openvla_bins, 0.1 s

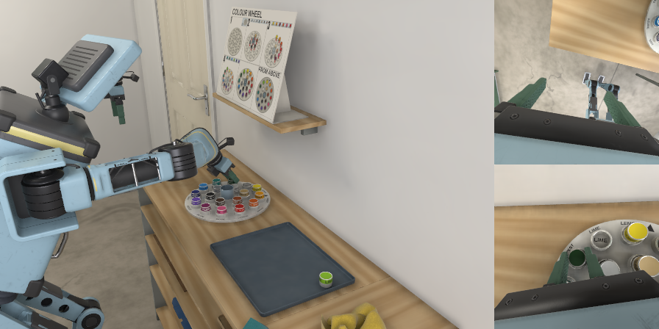R -55 52 1638, 48 58 66, 65 27 -71, 31. L -477 -177 1638, 4 92 39, 44 33 -83, 110. Base. Camera 717, -4 -92 -39

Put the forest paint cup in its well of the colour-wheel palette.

128 128 128 128 128 128 97 128 128 128 128 128 128 255 128 128 128
